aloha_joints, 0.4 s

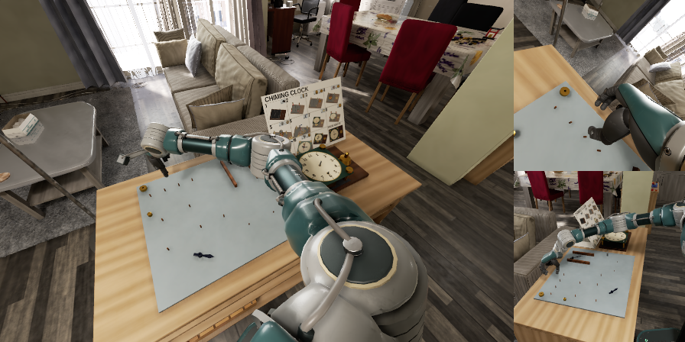R joints 64 37 -67 71 44 -62 42, 709 -210 99, -2 -1 -100, 99 -10 -2, 43, tips 15 18 124, 24 75 125, 6 76 125, -10 41 65, -22 40 59. Torso joints 652. Base. Head -49 47. Camera 107 -64 643, 45 -51 -74, -75 -66 0
[1.117, 0.644, -1.161, 1.246, 0.776, -1.077, 0.731, 0.44, 0.015, 0.018, 0.124, 0.024, 0.075, 0.125, 0.006, 0.076, 0.125, -0.010, 0.041, 0.065, -0.022, 0.040, 0.059, 0.652, 0.000, 0.000, 0.000, -0.849, 0.822]

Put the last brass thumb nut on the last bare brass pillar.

[1.165, 0.386, -1.164, 0.882, 0.884, -0.917, 0.401, 0.44, 0.015, 0.018, 0.124, 0.024, 0.075, 0.125, 0.006, 0.076, 0.125, -0.010, 0.041, 0.065, -0.021, 0.039, 0.059, 0.652, 0.000, 0.000, 0.000, -0.847, 0.822]
